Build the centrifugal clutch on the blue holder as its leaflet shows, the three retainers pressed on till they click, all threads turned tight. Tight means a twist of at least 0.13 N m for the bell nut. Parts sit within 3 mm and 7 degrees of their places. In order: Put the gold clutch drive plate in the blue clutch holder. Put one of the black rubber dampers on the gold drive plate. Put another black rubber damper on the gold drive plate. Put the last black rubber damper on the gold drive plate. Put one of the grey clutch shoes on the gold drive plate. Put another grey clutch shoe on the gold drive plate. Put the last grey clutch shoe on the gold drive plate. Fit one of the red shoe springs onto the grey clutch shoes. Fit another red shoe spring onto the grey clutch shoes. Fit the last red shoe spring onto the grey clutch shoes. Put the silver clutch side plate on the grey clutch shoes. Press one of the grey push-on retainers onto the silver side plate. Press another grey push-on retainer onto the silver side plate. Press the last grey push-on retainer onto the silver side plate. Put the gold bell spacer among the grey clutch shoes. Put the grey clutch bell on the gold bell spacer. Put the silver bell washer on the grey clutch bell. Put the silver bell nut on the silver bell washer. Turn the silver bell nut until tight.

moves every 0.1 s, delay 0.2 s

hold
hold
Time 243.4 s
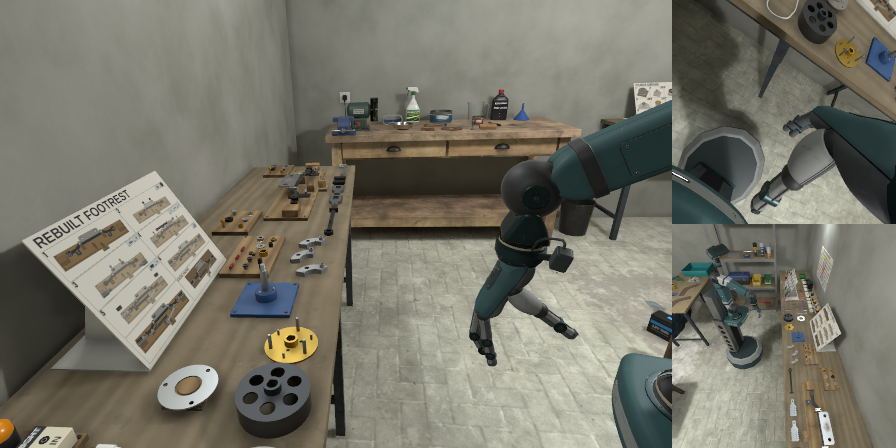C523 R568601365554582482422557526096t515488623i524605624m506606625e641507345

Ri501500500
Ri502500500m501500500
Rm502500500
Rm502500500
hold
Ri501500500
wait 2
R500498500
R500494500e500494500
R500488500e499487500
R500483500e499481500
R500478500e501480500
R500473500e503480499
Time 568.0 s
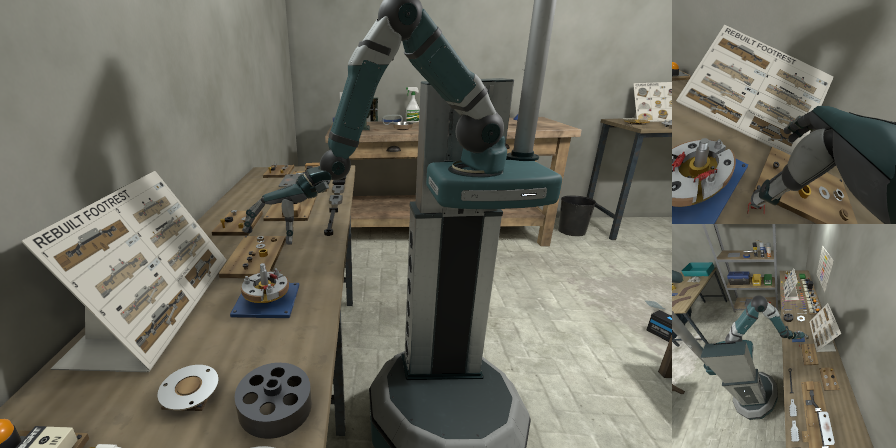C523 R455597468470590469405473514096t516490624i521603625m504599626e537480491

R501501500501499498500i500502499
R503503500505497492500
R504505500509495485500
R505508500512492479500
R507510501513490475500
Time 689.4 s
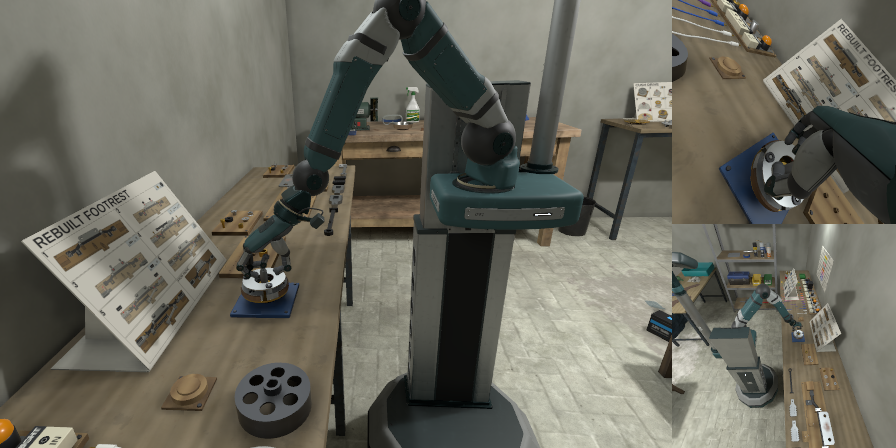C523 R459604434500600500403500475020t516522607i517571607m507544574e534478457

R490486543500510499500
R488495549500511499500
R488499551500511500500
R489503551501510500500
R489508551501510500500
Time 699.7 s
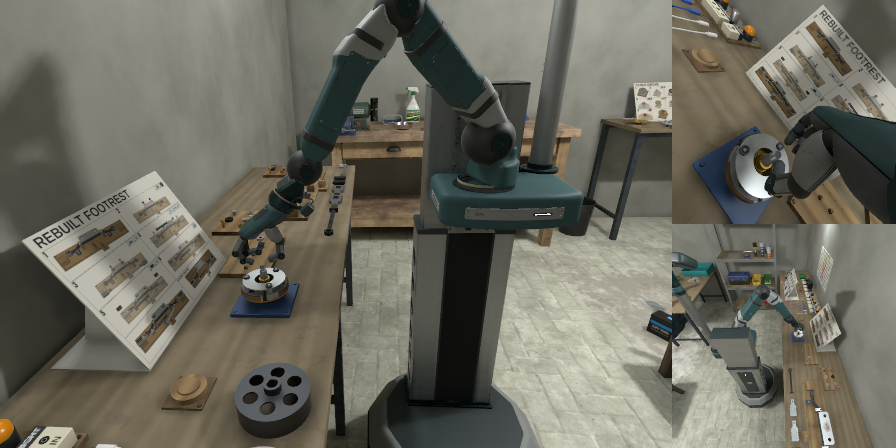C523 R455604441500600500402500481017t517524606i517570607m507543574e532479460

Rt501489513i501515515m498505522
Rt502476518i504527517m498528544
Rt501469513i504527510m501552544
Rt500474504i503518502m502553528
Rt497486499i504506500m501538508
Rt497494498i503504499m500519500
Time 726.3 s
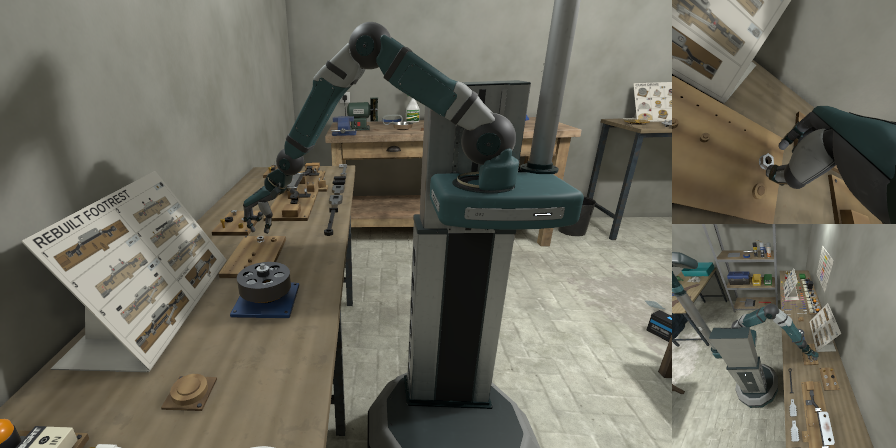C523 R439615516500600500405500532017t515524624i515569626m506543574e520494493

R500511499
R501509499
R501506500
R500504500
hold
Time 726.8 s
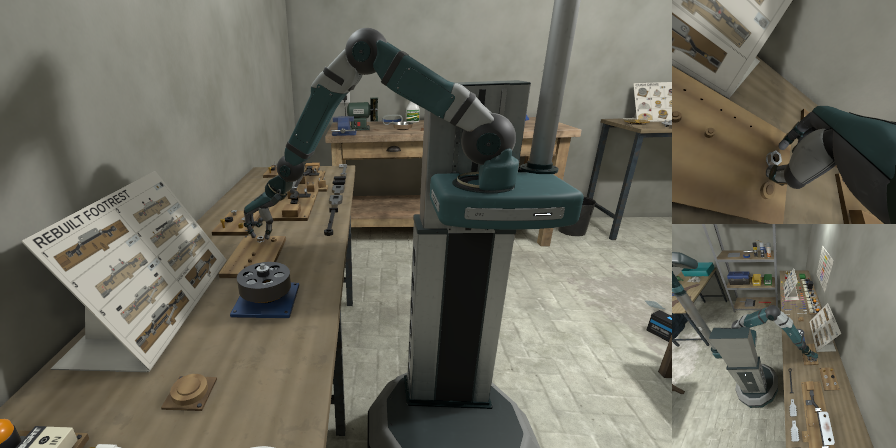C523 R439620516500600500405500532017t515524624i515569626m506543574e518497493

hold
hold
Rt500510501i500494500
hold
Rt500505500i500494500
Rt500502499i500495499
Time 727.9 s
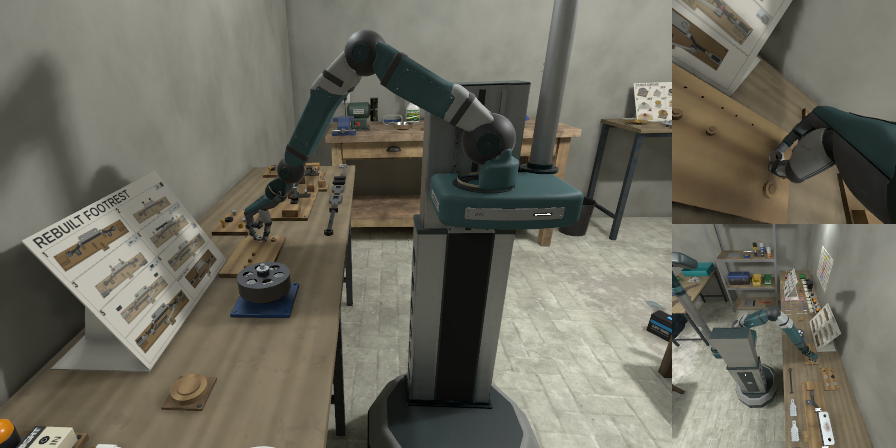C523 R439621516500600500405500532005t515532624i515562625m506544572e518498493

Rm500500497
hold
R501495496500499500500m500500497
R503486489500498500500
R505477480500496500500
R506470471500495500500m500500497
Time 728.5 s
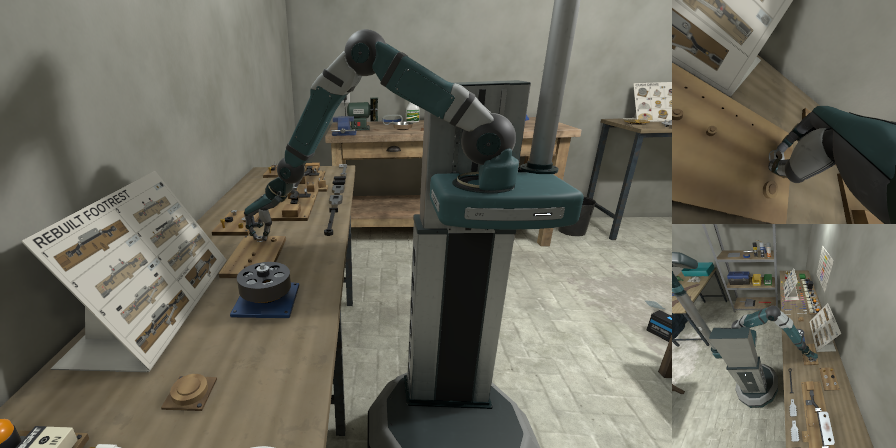C523 R439619515500600500405500531005t515533624i515562625m507544568e519495492

R507468466500494500500
R507468464500494499500
R507470463500494499500m500501498
R507473460500493500500
R508478457500492500500
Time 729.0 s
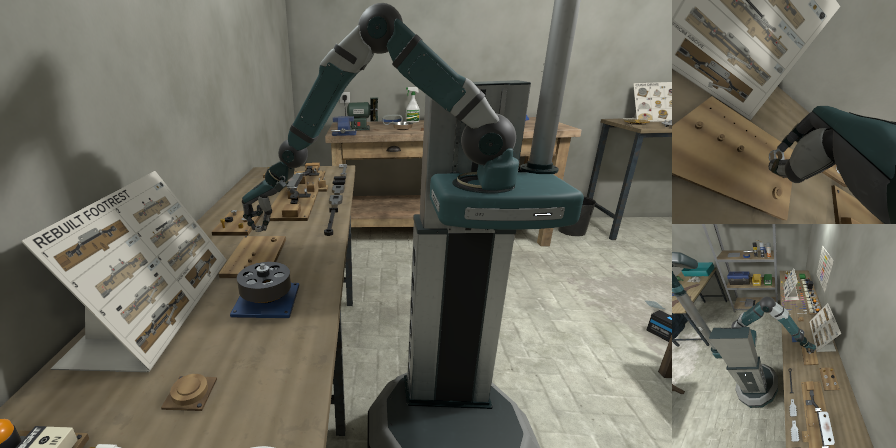C523 R443603499500600500402500521005t515533624i515562625m507544565e529482482

R509485454500491499500
R509492452499491499500
R509497451499491500500
R509499450500490500500
R510500450500490499500
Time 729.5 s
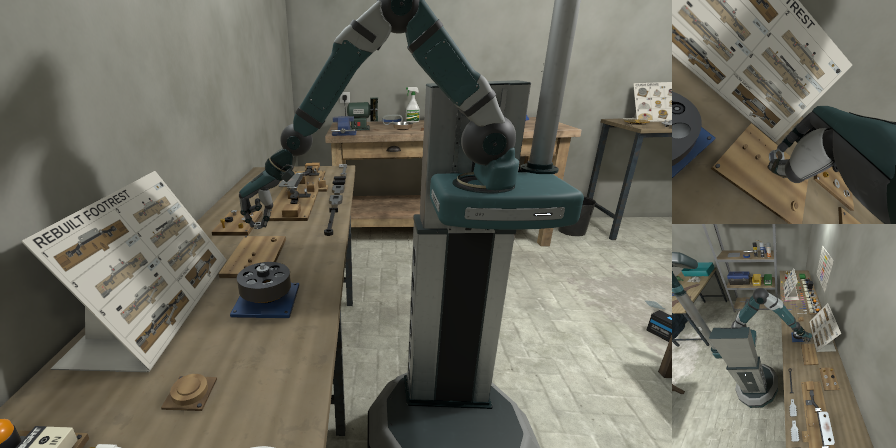C523 R448595476500600500400500506006t515533624i515562625m507545563e536476473

R510500450499490500500
R510501450499490500500
R509503454500491500500
R507505462500492500500
R506507472500494500500
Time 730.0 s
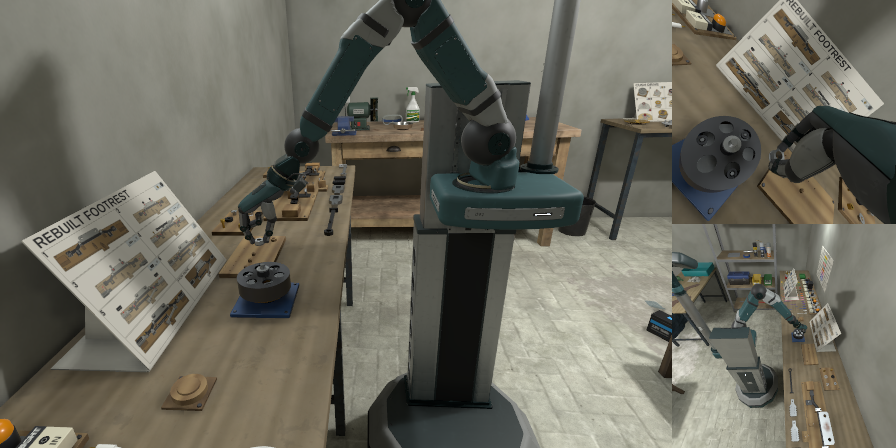C523 R453595450500600500401500487006t515533624i515562625m507545563e538475464

R504509483
R502507491499499500500
hold
R500501498
hold
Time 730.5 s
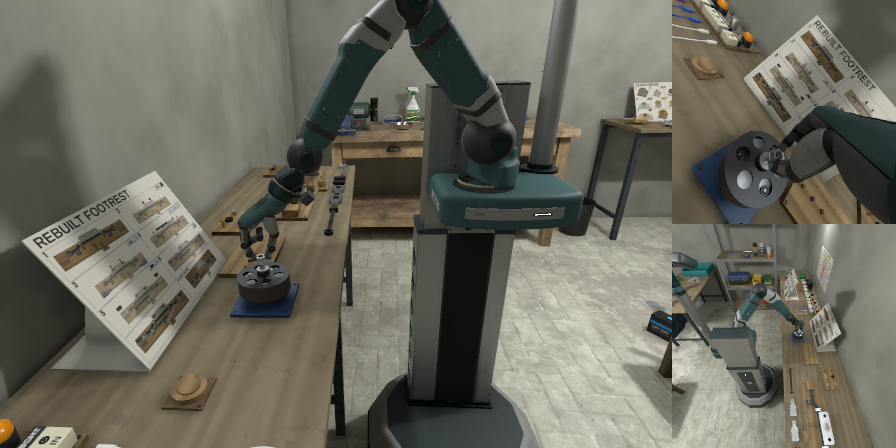C523 R456598440500600500402500480006t515533624i515562625m507545563e536476461

hold
hold
Rt500507498
hold
hold
R501500501
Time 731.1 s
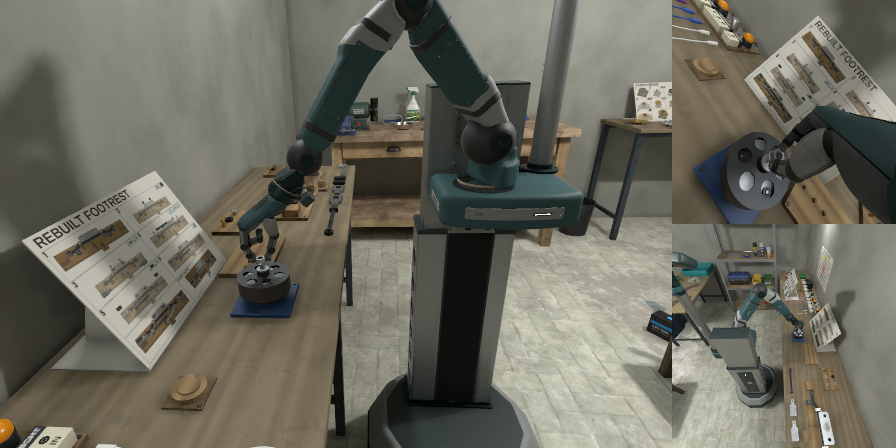C523 R456599440500600500402500480006t515533624i515562625m507545563e536476460

R502501501
R501502501
R500504500
R500505500
R500506500
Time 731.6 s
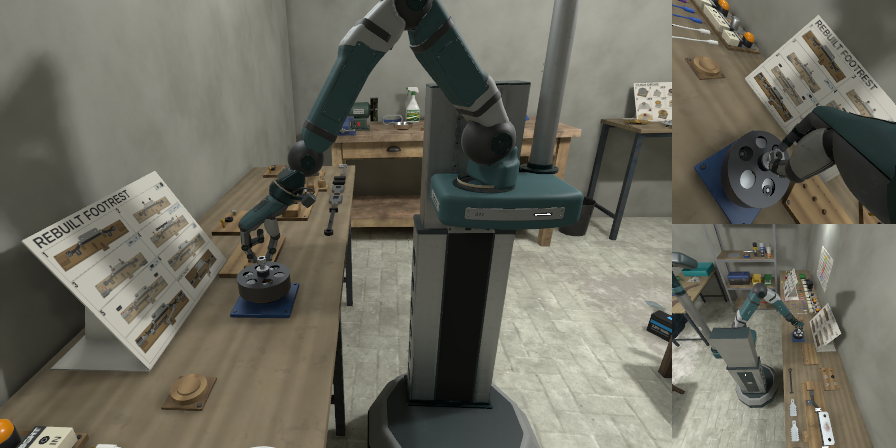C523 R456600440500600500402500480006t515533624i515562625m507545563e536477460

R500505500
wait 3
Rt500503499i501497499
Rt500499500i500501500
Rt500498500i500502500
Rt500496500i500504500
Rt500490500i500510500m500499503
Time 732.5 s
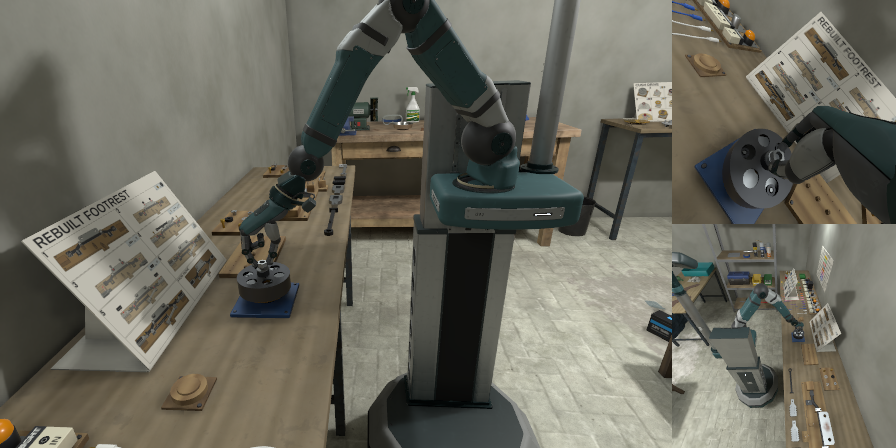C523 R456601440500600500402500480008t515531624i515563625m507545563e534478460

Ri499508500m500498504
Ri500505500m500498507
Rm500499507
Rm500501506
hold
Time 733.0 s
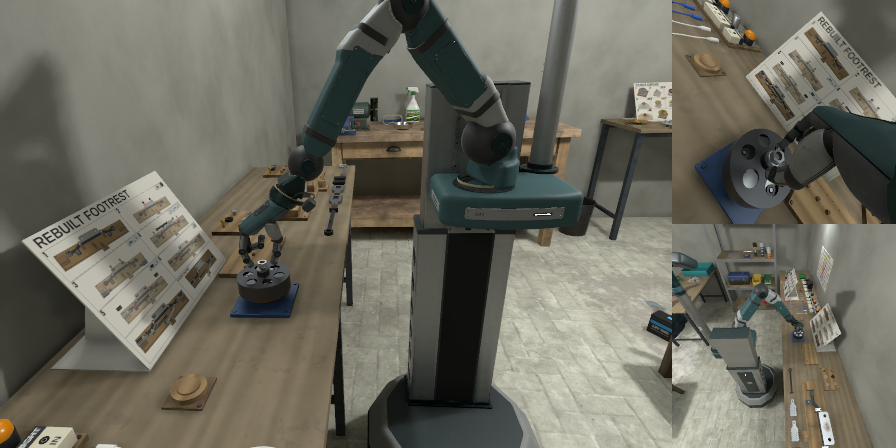C523 R456602440500600500402500480021t515521624i515572625m507543570e534478460

Rm500501502
hold
hold
R507499501
R512499502
R510499504500500500500
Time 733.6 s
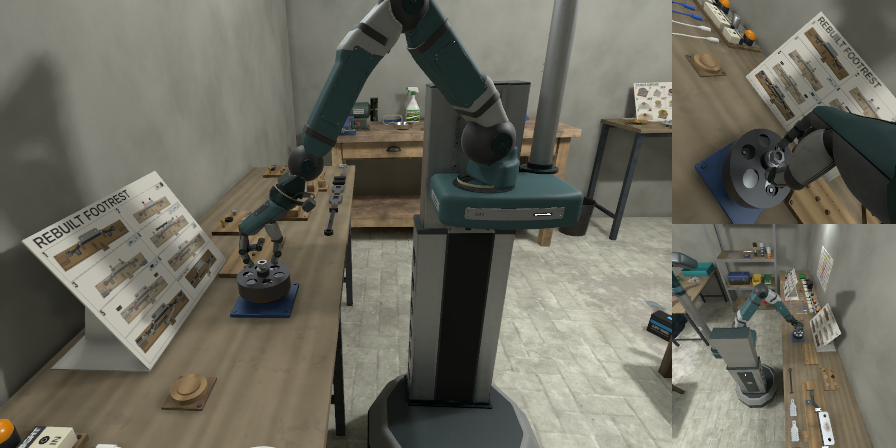C523 R456602440500600500402500480022t515521624i516572625m507544574e534478460

R504499506
R503500506500501499500
R504500506i500495499
R506500505500501500500
R507500504i500492499
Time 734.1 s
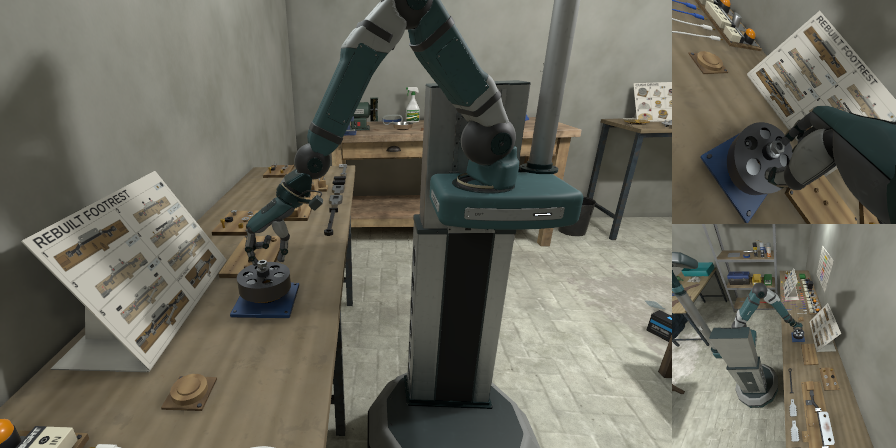C523 R460601443500600500402500481024t515521624i515577626m507544574e537476461

R508500503i500491499
R508500501i501489499
R508500498i502488499
R507501495500499500500i502488499
R506500493500498500500
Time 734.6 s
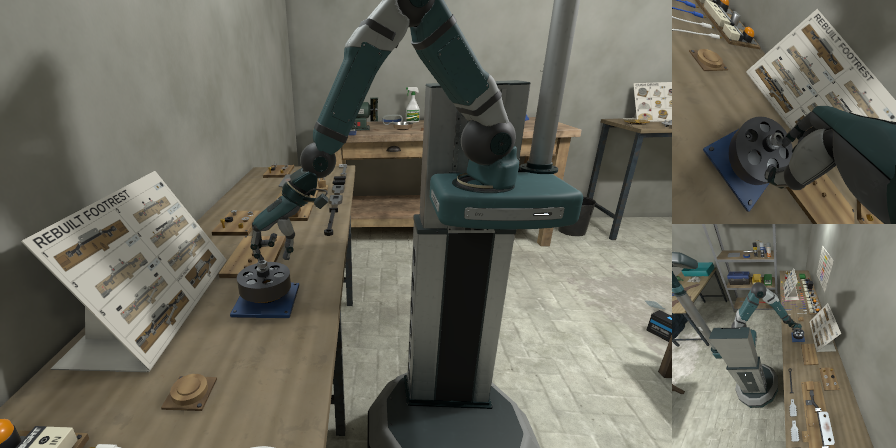C523 R463601445500600500402500482023t515521624i514573625m507544574e538475462

R504500491
R501501492500498499500i501502501
R499501493500498500500i500505501
R498500493500498500500i500507501
R496500494i499509501
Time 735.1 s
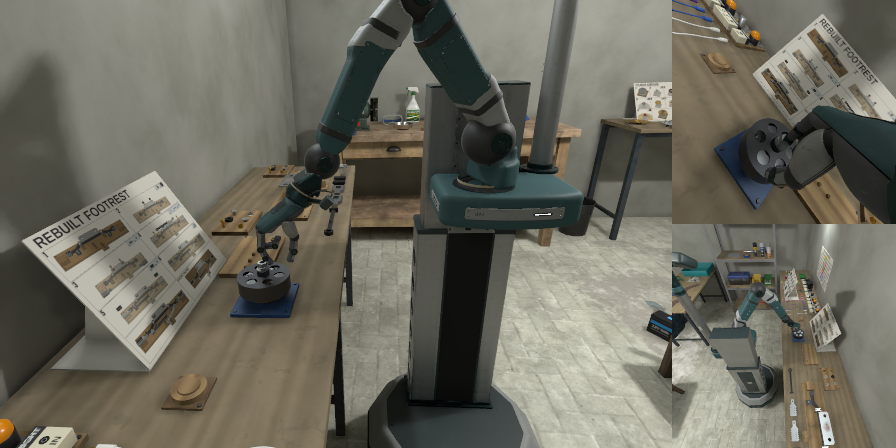C523 R465601441500600500402500479018t515521624i516565625m507544574e539475461

R494500496i499509501
R493500497i499511501
R491500498i498513501
R490500500i498515502
R491500503i497515502
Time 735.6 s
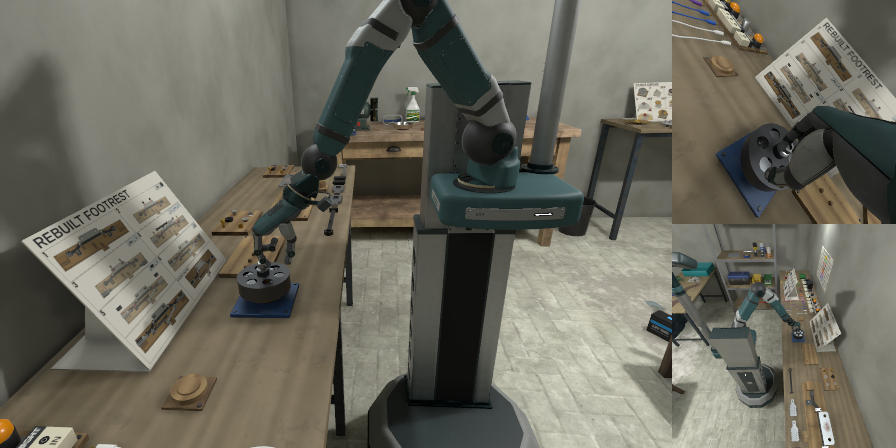C523 R463601439500600500403500478019t515521624i517566624m507544574e538475460

R493500506500501500500i497510501
R495500507500502500500
R497500506i500496499
R499500506i501493499
R500500506500501500500i501492499
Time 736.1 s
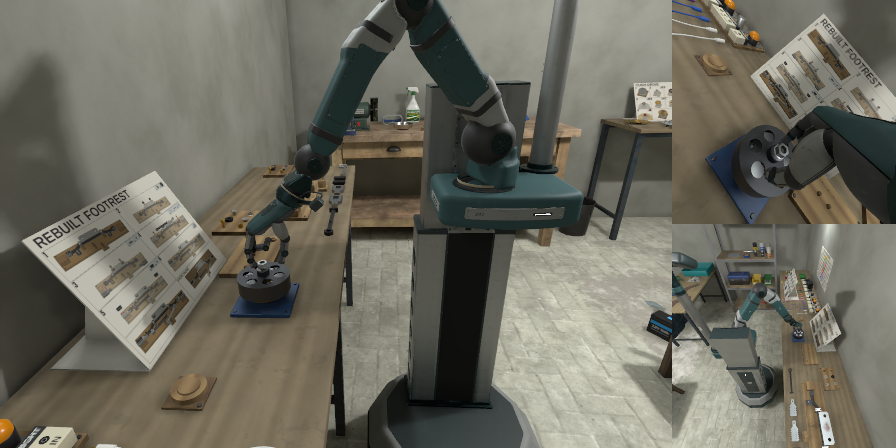C523 R460601441500600500402500480026t515521624i514580626m507544574e536476460

R502500506500502500500i501494500
R504500506i501494500
R505500505i501493500
R507500504i501492499
R508500502i501491499
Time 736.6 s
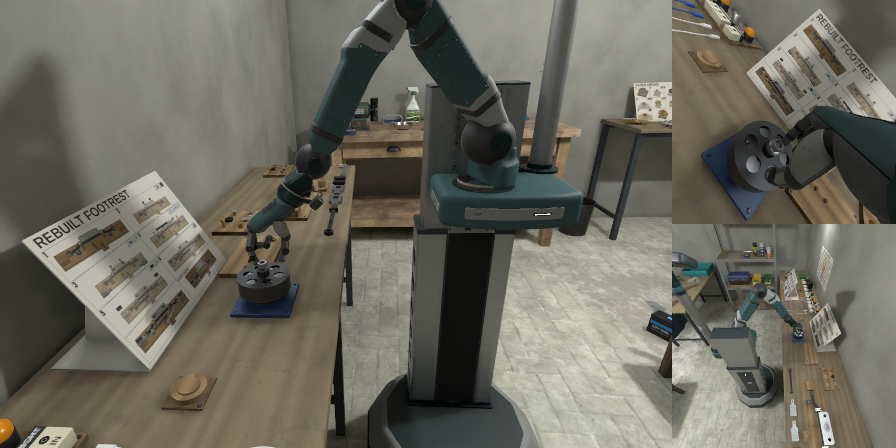C523 R460601443500600500402500481025t515521624i515577626m507544574e537476461

R509500500500500500500i502490499
R508500498i502489499
R508500495500499500500i503488499
R506500492500498500500
R504500490
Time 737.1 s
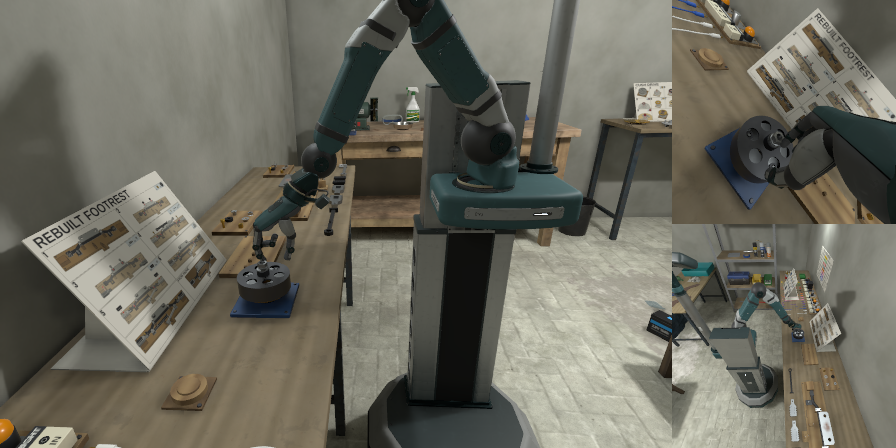C523 R463601444500600500402500482021t515521624i514570625m507544574e538475462

R502501491500498500500i501500500
R500501492500498500500i500503500
R499500493i499506501
R497500495500499500500i499508501
R495500496i498509501
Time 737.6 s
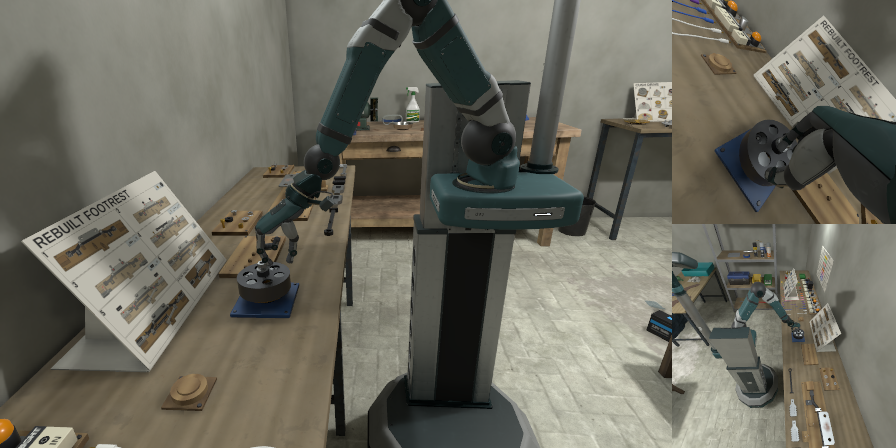C523 R464601440500600500402500479018t515521624i517565624m507544574e538475460

R493500497i498510501
R491500498500500500500i498512501
R491500500i498515502
R491500503i497516502
R492500506500501500500i497514501
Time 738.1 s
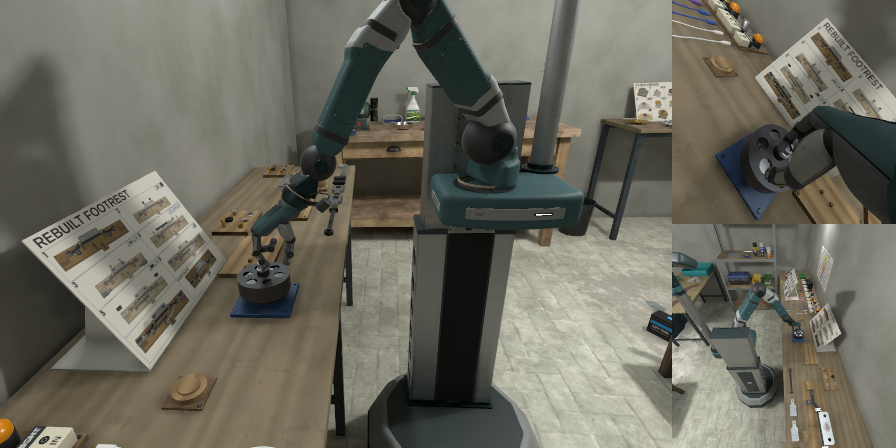C523 R462602438500600500403500478020t515521624i517568624m507544574e537476460

R494500508500502500500
R496500507500502500500i498502500
R499500506i501494500
R500500506500501500500i501492500
R502500506500501500500i502492500
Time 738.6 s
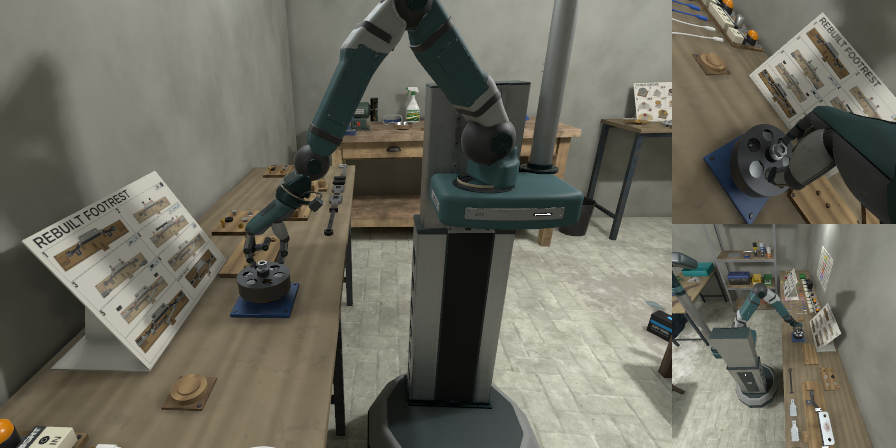C523 R459602441500600500402500480026t515521624i513580626m507544574e536476461

R503500505500501500500
R505500505500501500500i501494499
R507500504i501493499
R508500502i501492499
R509500500i501490499
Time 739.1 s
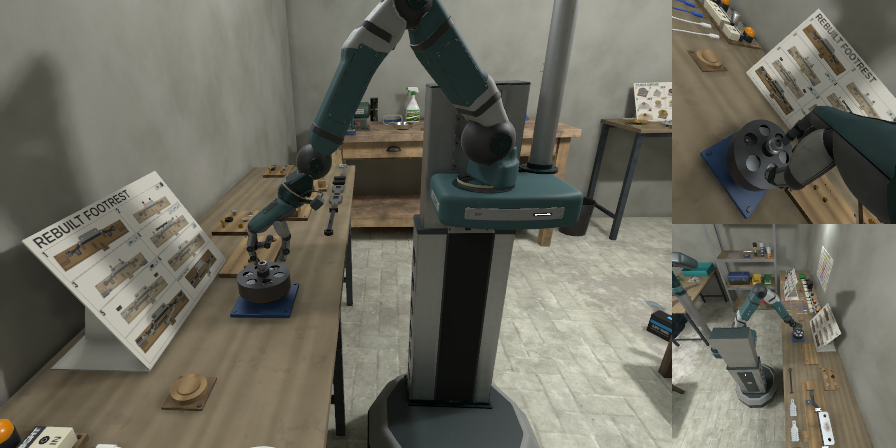C523 R461602444500600500402500482025t515521624i514577626m507544574e537476462

R509500498i502489499
R508500495500499500500i502488499
R506500492500498500500
R504500490i502495499
R502501490500498500500
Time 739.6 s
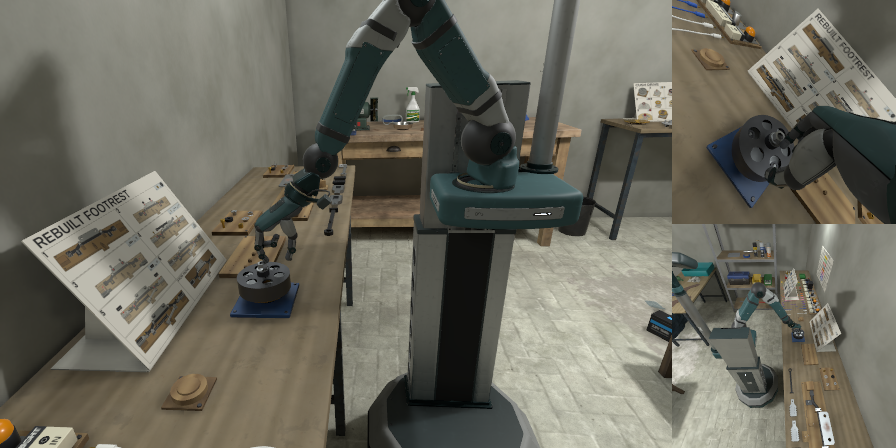C523 R464602444500600500402500481019t515521624i515566624m507544574e538475462

R500500492500498500500i501504501
R498500493500498500500i500506501
R497500494i500507501
R495500496500499500500i499508501
R493500497i499509502
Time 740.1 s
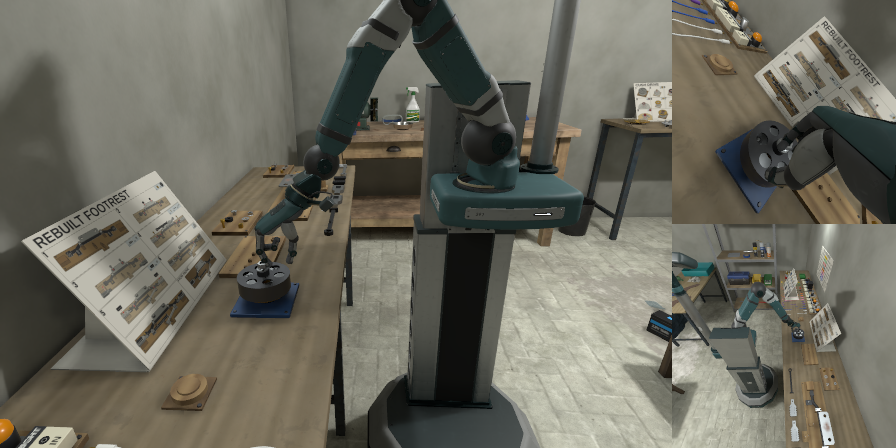C523 R464602440500600500402500478018t515521624i517565624m507544574e538475460

R492500498i498511502
R491500500i498513502
R491500503500501500500i497514502
R493500505i497511501
R496500505i497506500
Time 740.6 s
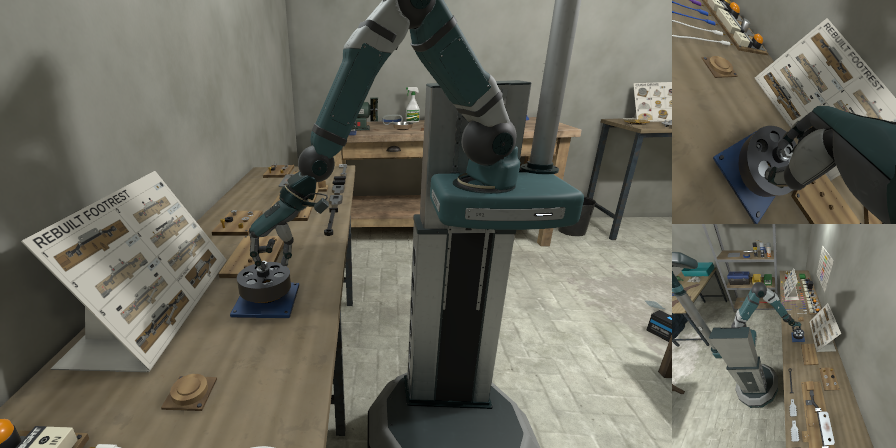C523 R461602439500600500402500478023t515521624i516574626m507544574e537476460

Ri498501500
R500500500i500496499
Ri501493499
hold
R499500503500501500500i502494500
R499500505i502494500
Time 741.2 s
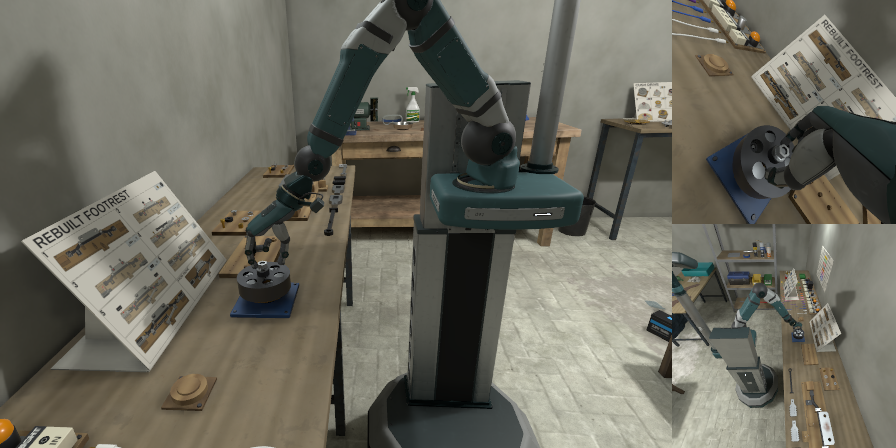C523 R460602440500600500402500479025t515521624i514577625m507544574e536477460

R500500506500501500500i501493500
R501500507500502500500
R503500507i500493499
R505500506i500492499
R506500505
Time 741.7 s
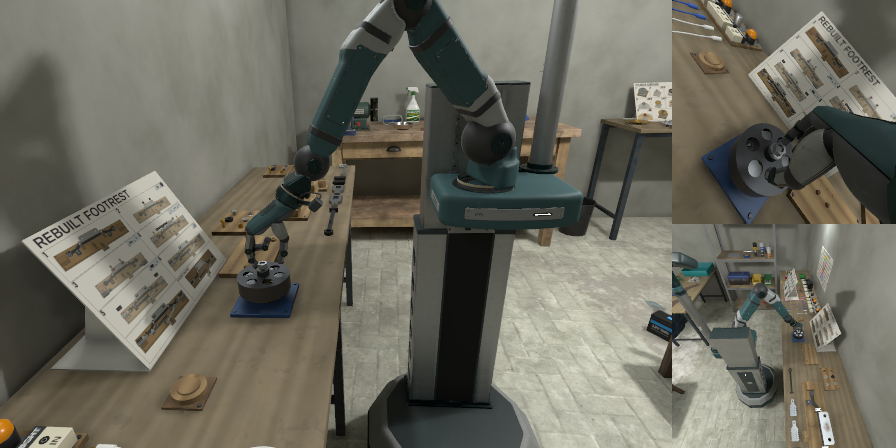C523 R459602442500600500402500481024t515521624i515575626m507544574e536477461

R508500504i501491498
R509500502
R509500499i502490498
R508500496i502491499
R507500495
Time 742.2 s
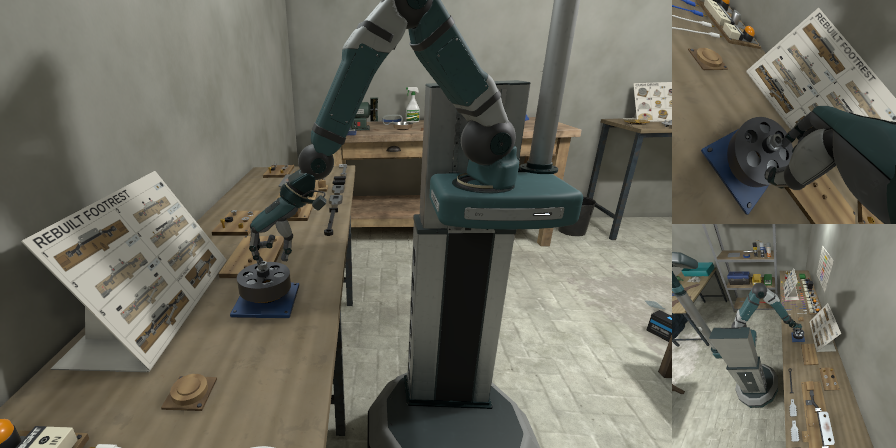C523 R462602445500600500402500482023t515521624i514573625m507544574e537475462

R505500493500498500500i502497500
R503500492i501501500
R502500492500498500500i501504501
R500501493i500505501
R498500494500499500500i499506501
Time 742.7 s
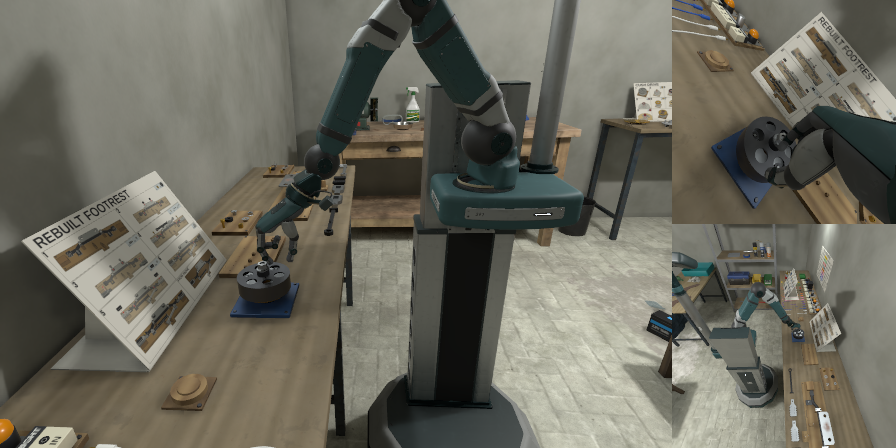C523 R465602442500600500402500480018t515521624i517565624m507544574e538475461

R496500494i499507501
R494501495500499500500i499508501
R493500496i499510502
R492500498500500500500i498512502
R491500501i497514502
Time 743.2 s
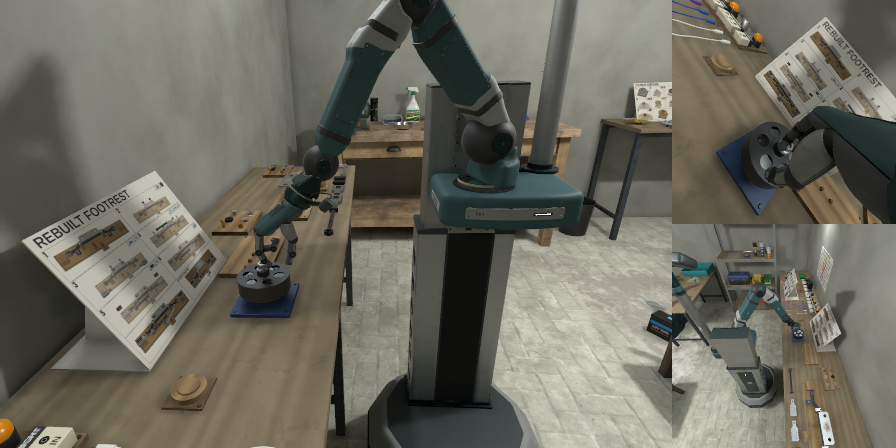C523 R464602439500600500403500478018t515521624i517564624m507544574e537476460

R491500503500501500500i497513501
R492500506i497511501
R495500507500502500500i498505500
R497500507i499500500
R499500506i501494499
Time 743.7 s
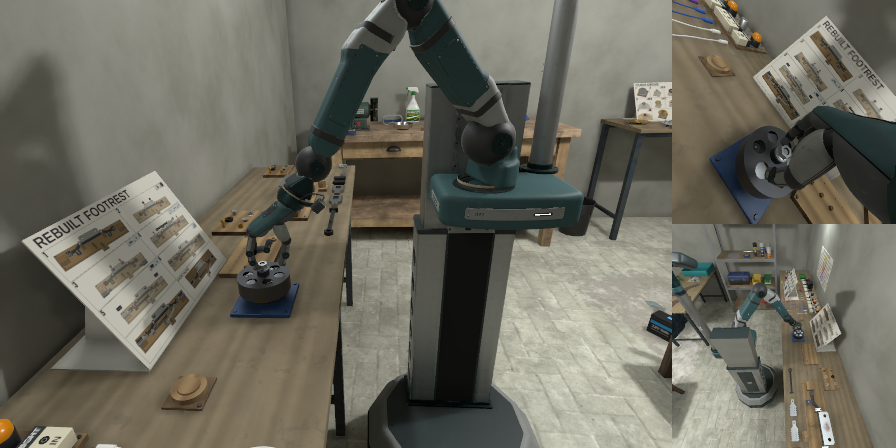C523 R460602440500600500402500479026t515521624i514580626m507544574e536477460

R500500506500501500500i501493499
R501499506500502500500
R504500506i501494500
R506500505i501494500
R507500504i501493500
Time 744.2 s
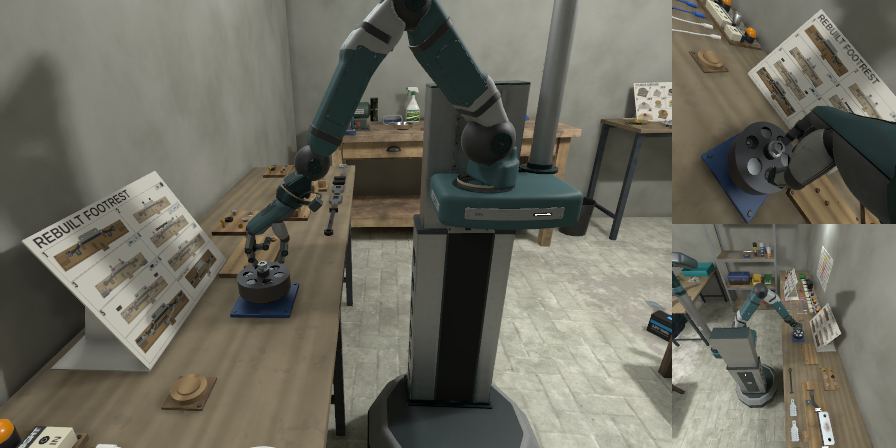C523 R460602443500600500402500481024t515521624i514577625m507544574e536476461

R508500502i501491499
R508500500i501490499
R508501497i502489499
R508501495500499500500i503489499
R506500493500498500500i503490499
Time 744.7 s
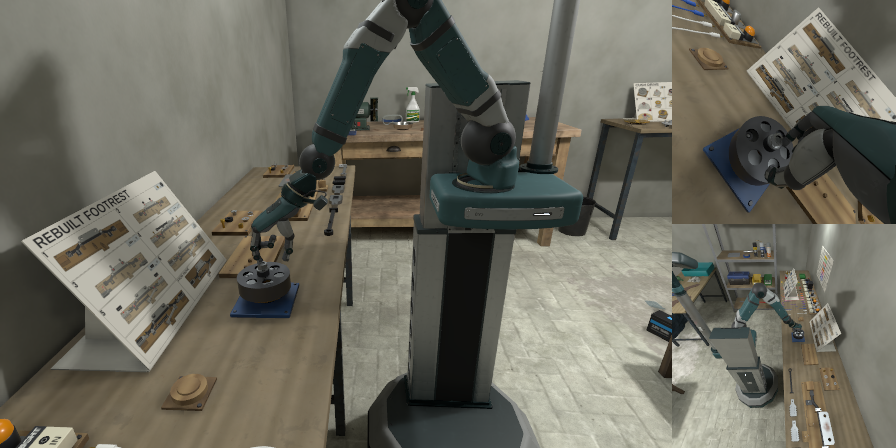C523 R462602445500600500402500482024t515521624i514576626m507544574e537475462

R504500490
R502501490500498500500i501500500
R500501492500498500500i500503500
R499500493i499506500
R497500494500499500500i499507501
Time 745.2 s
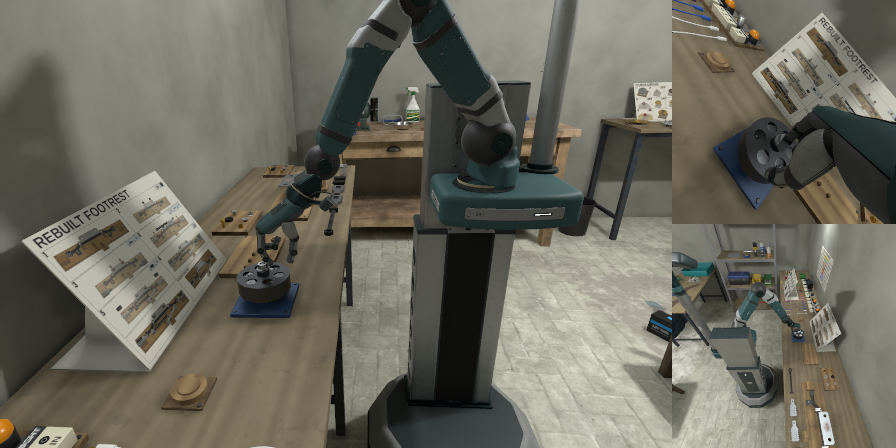C523 R465602441500600500402500479018t515521624i517564624m507544574e538475460

R495500496i498508501
R493500497i498510502
R492500498i498512502
R491500500i498514502
R490500503i497516502
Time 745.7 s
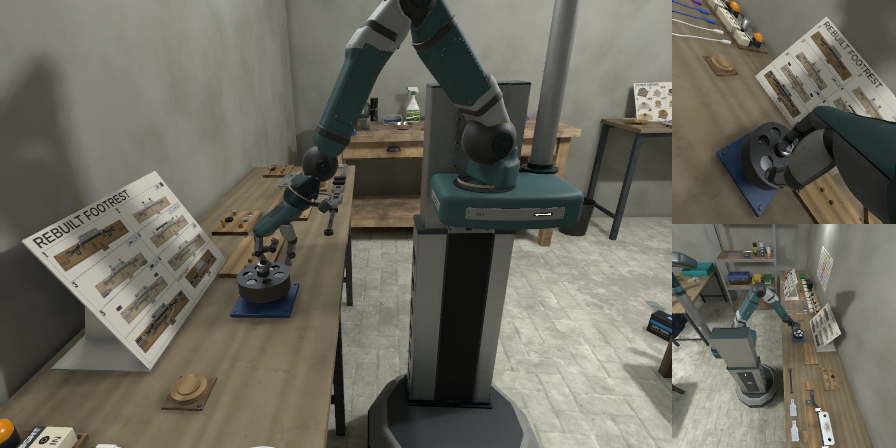C523 R463602439500600500402500478018t515521624i516564624m507544574e537476460

R491500506500501500500i497513501
R495500508500502500500i497509500
R497500507i499502500
R499500506500501500500i501494500
R500500506500501500500i502492500
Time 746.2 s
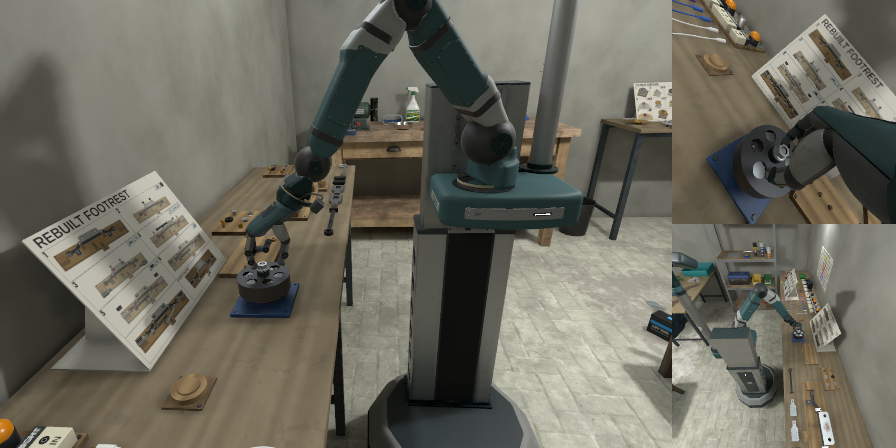C523 R460602441500600500402500479026t515521624i513581626m507544574e536477460

R502500506500501500500
R504500505500501500500i501494499
R505500505
R507500504i500492499
R508500502i501491499
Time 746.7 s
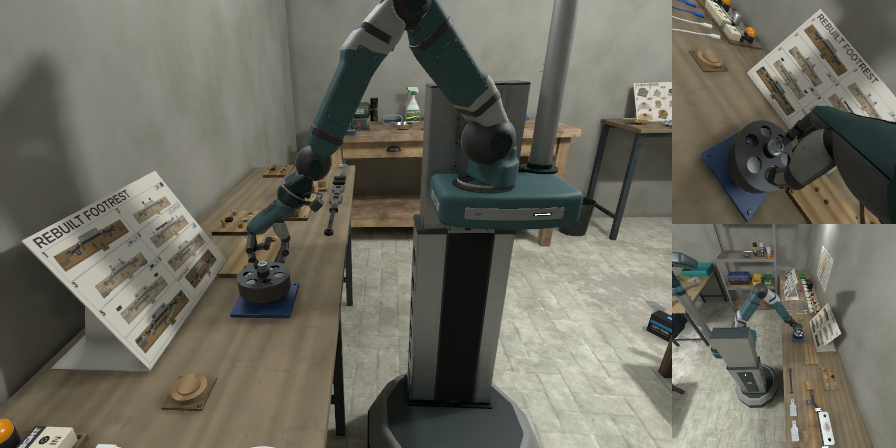C523 R460602443500600500402500481025t515521624i515577626m507544574e536476461

R508500500i501490499
R508500498i502489499
R508500495i503489499
R507500492500498500500i503489498
R505500490i502493499
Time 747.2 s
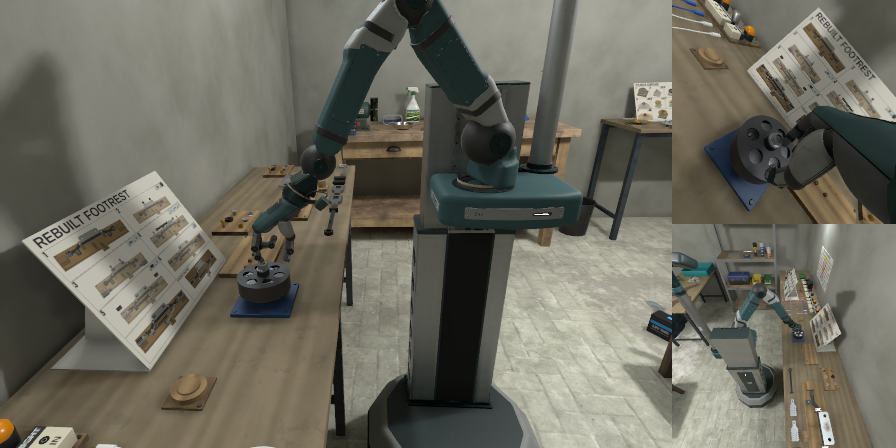C523 R463602444500600500402500482023t515521624i514573625m507544574e537475462

R502500489500498500500i501499500
R500500491500498499500i500503501
R498500493i500504501
R497500495500499500500i500505501
R495500496i499507501
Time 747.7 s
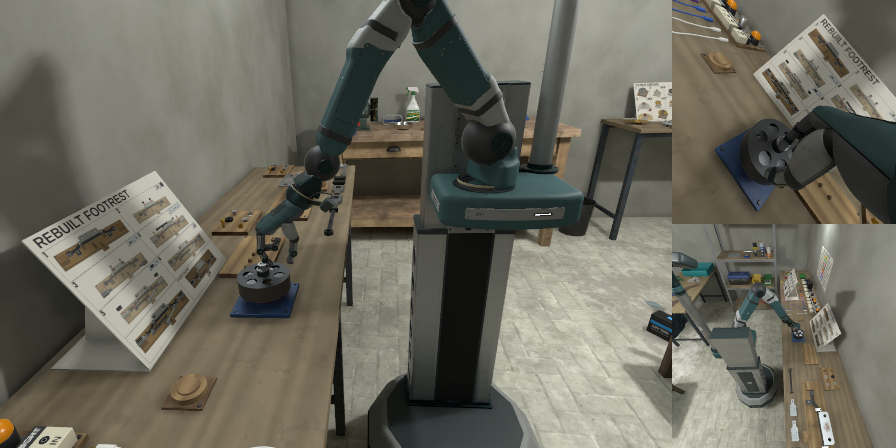C523 R465602441500600500402500479018t515521624i516565624m507544574e538475460

R493500497i499508501
R492500498i499511502
R491500499i498514502
R491500502i497515502
R492500505500501500500i497514501
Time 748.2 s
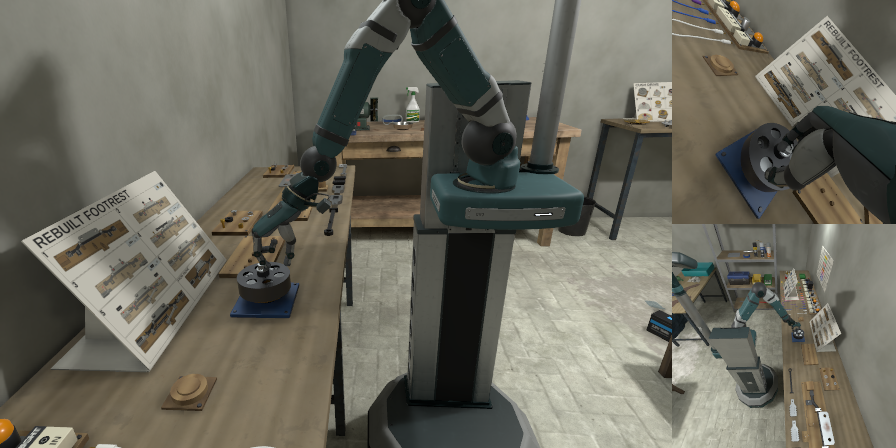C523 R463602439500600500402500478018t515521624i517564624m507544574e537476459

Ri497509501
Ri498503500
Ri500495500
Ri501492499
hold
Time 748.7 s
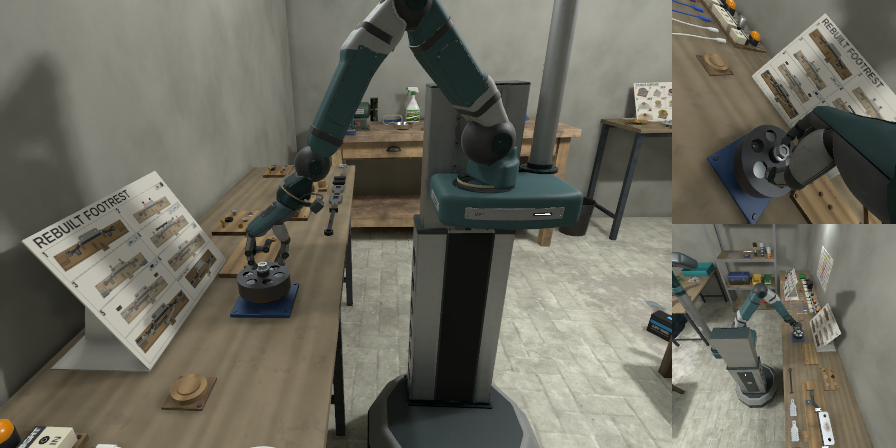C523 R460602440500600500402500479026t515521624i514580626m507544574e536477460

R499500502i501494499
R499500504500501500500i501494499
R499500506i501494499
R500500507500501500500i501493500
R503500507500501500500
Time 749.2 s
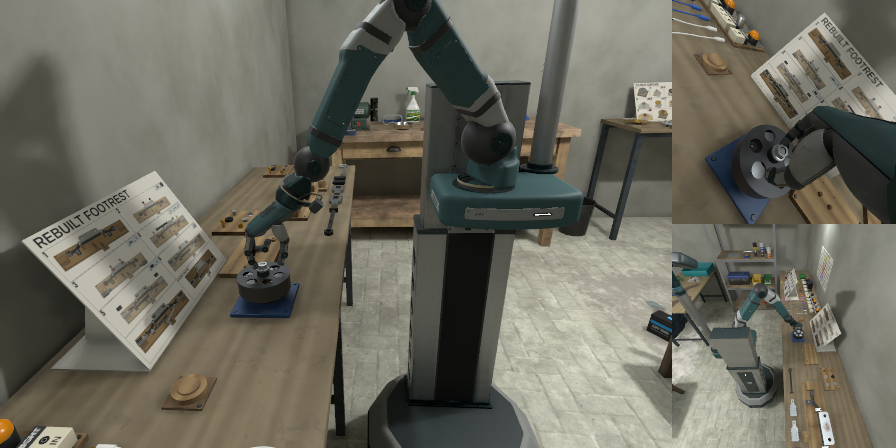C523 R459602441500600500402500480024t515521624i515575625m507544574e535477460

R505500506500501500500i500493500
R506500506500501500500i500491499
R507500505
R509501504i501488498
R510501502i501487498
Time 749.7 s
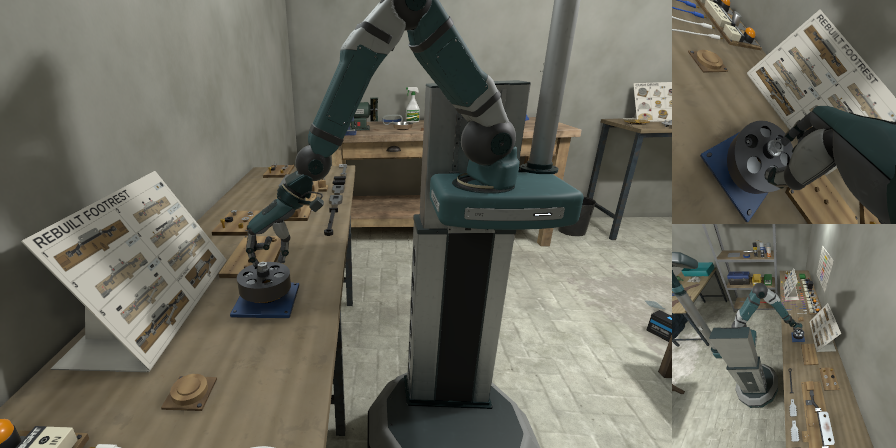C523 R460602443499600500402499481025t515521624i515577626m507544574e536476461

R510501500i501485498
R511501498i502482497
R511501496500499499500i503479497
R510501495500498499500i504476496
R509501493i505473496
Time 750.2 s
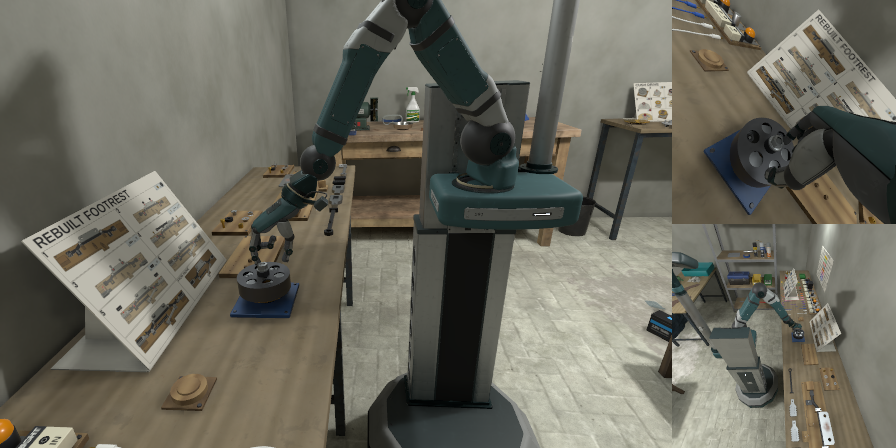C523 R462602443499600500402499481028t515521624i513583626m507544574e537475461

R509501491500498499500i505470495
R508502489501497499500i505468494
R505505489501497498500i505471494
R503505488i505470493
R503505489i505471493
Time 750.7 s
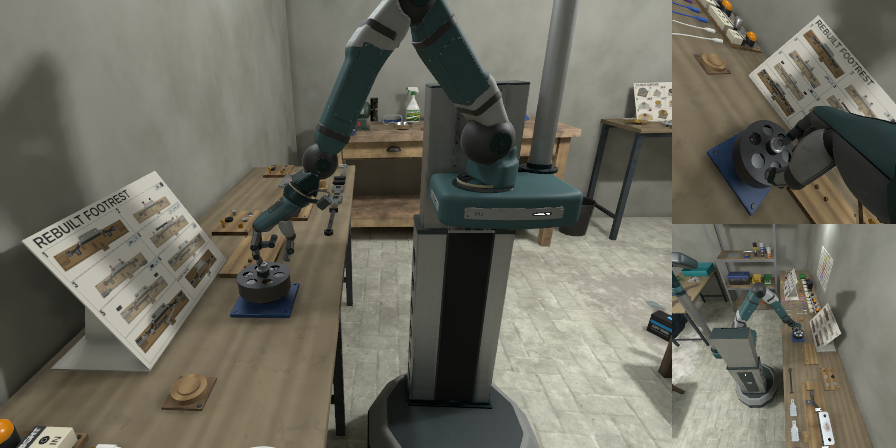C523 R462601442498600500402498480025t515521624i513579625m507544574e538475461

R503505492i505472493
R502505494i505473493
R502506496i505474493
R502506498
R502506501500501497500i503480493
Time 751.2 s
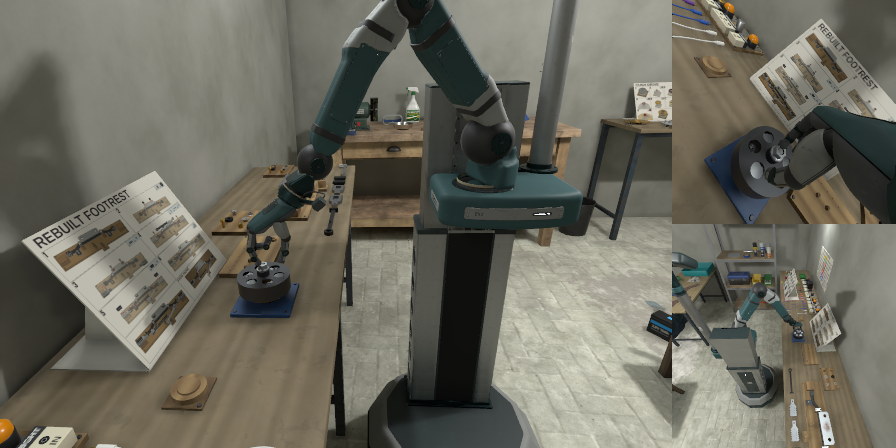C523 R459601440498600500402498478020t515521624i515569625m507544574e537476460

R503506504i502482494
R499506504500501498500i501485495
R494506502i501487496
R494505502i500491497
R498504502i500497499
